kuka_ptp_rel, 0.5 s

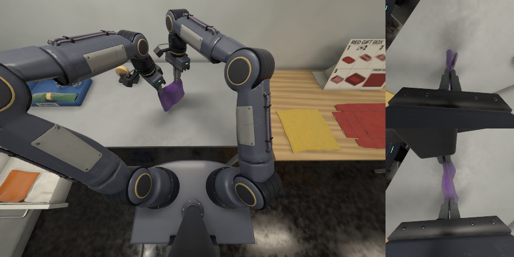R joints -29 56 7 48 -12 89 -96, 531 76 1038, -12 13 -98, 73 68 0, 3. L joints -4 17 13 98 -21 63 -21, 458 150 1038, 13 -13 -98, 71 70 0, 4. Torso joints 493. Base. Head 0 63. Camera 36 1 1487, 45 0 -89, 0 -100 0

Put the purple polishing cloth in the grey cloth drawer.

R: PTP_REL {A1 -3.84, A2 -1.26, A3 -4.83, A4 2.58, A5 3.70, A6 -4.87, A7 19.08}
R: GRIP(0.0)
L: PTP_REL {A1 7.68, A2 3.26, A3 1.78, A4 -8.00, A5 2.05, A6 5.31, A7 -27.63}
L: GRIP(0.0)
